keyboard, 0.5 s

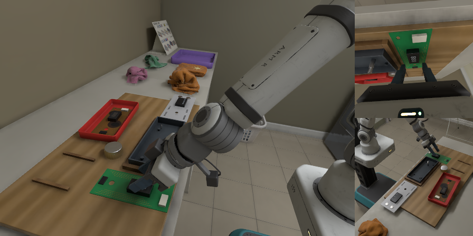R -61 345 291, -63 76 13, -21 0 -98, 44. Camera 1258, 4 52 85, 100 -7 0

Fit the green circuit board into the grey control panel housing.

> f23 s1 x10
